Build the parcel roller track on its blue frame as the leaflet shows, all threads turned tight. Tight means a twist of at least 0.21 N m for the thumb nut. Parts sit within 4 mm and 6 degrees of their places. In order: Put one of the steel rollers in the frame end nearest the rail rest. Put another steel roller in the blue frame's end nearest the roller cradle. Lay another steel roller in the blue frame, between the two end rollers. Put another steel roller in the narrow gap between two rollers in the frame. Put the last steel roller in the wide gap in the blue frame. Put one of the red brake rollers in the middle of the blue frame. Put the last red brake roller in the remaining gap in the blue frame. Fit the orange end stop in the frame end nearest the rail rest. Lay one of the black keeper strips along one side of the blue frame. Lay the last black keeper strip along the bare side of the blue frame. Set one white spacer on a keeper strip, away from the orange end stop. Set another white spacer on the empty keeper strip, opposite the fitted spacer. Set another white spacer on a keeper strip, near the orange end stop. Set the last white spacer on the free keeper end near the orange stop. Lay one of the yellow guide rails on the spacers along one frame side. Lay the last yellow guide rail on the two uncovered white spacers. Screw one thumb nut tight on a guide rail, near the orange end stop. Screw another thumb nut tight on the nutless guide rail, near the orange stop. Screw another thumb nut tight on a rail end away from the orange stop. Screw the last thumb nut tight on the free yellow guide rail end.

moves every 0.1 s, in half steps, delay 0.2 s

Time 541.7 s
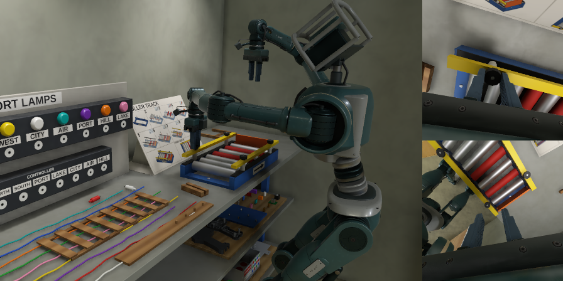C516 R549545647500600500443499582032e609518683 L490613617500600500553500585027e512558545

L500500500500606500500
L500500500500606500500
L500502500500606500500
L500502500500606500500
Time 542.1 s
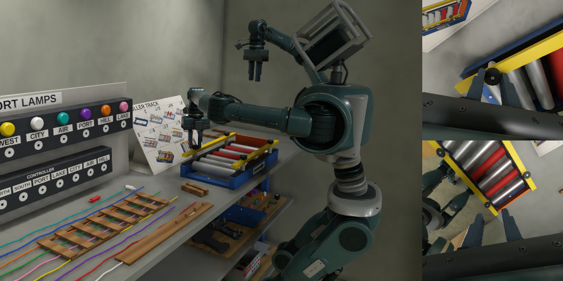C516 R549545647500600500443499582032e609518683 L490614617500600500598500522027e512559545

L500502500500606500500
L500502500500606500500
L500502500500606500500
L500502500500608500500
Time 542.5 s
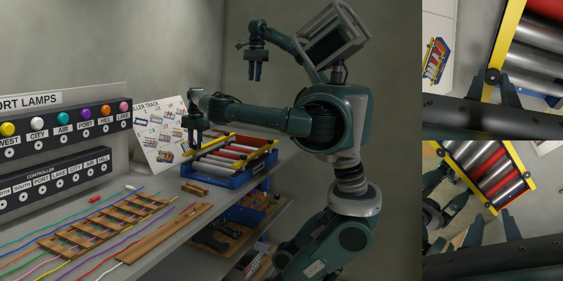C516 R549545647500600500443499582032e609518683 L489614617500600500585500447027e512559545

L500502500500606500500
L500502500500606500500
L500502500500606500500
L500502500500606500500
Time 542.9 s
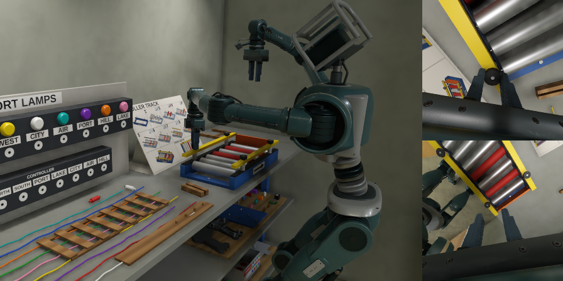C516 R549545647500600500443499582032e609518683 L489614617500600500522500403027e512559545

L501502498500606500500
L501502498500606500500
L501502498498600499500
L501502498498562499500
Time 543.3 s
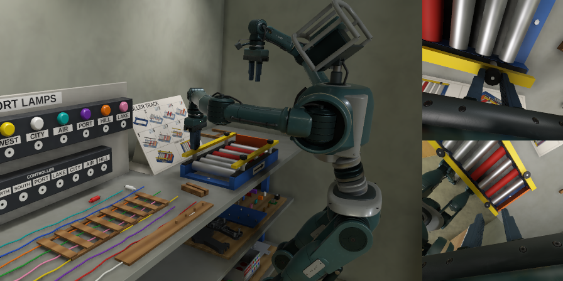C516 R549545647500600500443499582032e609518683 L489614617500600501447500415027e512560545

L501502498500522500500
L501502498500504500500
hold
hold
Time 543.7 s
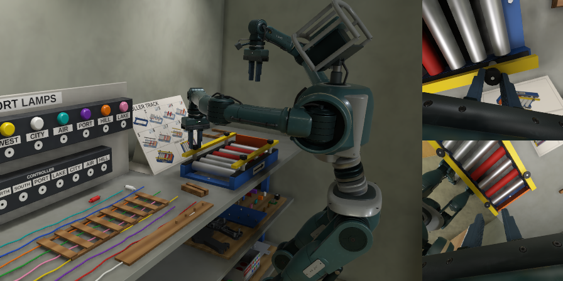C516 R549545647500600500443499582032e609518683 L489614617500600501414500449027e512560545

L500500500500500500500
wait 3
L501500498500496500510
L501500498500488500509
L500500500500454500500
